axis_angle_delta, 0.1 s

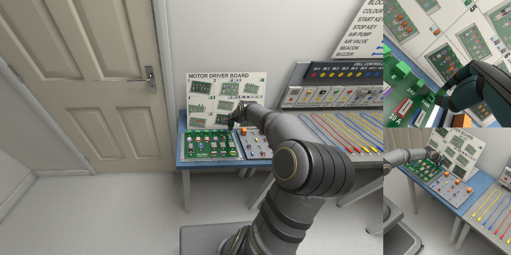R 557 -75 59, 2 -1 -100, 100 -6 2, 4, tips 13 27 105, 13 49 105, 5 38 53. Base. Camera 23 153 549, 74 -5 -67, -6 -100 0

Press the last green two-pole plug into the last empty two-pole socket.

position: 0.2 0.2 -0.9; rotation: 0.28 -0.03 0.96 1.5; gripper: 0.0; thumb: 0.1 1.1 -0.3; index: 0.2 -1.1 -0.4; middle: 0.0 0.0 0.0
base: 0.0 0.0 0.0
